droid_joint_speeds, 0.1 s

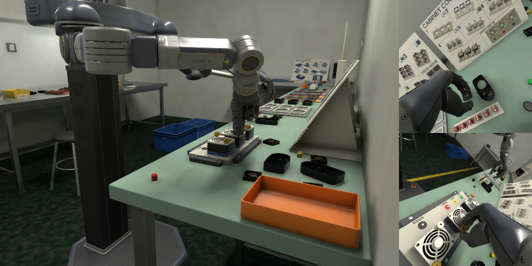R joints 27 87 -90 66 122 -76 -72, 514 -57 68, -1 -2 -100, -28 96 -1, 6, tips 14 37 123, 24 58 126, 6 58 124, -10 40 61, -21 40 55. L joints 90 74 -76 106 71 -71 12, 450 405 99, 0 0 -100, -100 0 0, 22, tips 16 -28 125, 24 -65 125, 6 -65 125, -10 -40 66, -22 -40 59. Torso joints 477. Base. Camera 775 -791 267, -45 85 -26, 88 47 0

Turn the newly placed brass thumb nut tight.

[0.47, 0.45, -0.57, 1.03, -0.42, 1.49, 2.17, 1.00, 0.000, 0.000, 0.000, -0.006, -0.012, -0.008, 0.000, 0.000, 0.000, 0.001, 0.005, -0.016, -0.003, 0.000, -0.014, 0.00, -0.01, -0.01, 0.00, -0.01, 0.01, -0.01, 0.77, 0.000, 0.000, 0.000, 0.000, 0.000, 0.000, 0.000, 0.000, 0.000, 0.000, 0.000, 0.000, 0.000, 0.000, 0.000, 0.003, 0.000, 0.000, 0.00]
